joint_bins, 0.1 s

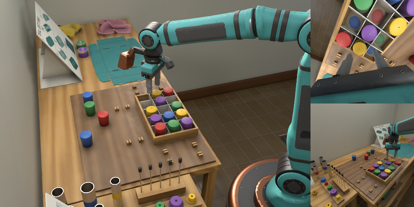R joints 19 2 104 0 73 4, 636 -202 95, 0 0 -100, 40 92 0, 57. Camera 538 885 827, 7 -80 -60, -100 -8 -1

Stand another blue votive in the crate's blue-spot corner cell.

125 136 119 128 130 131 131
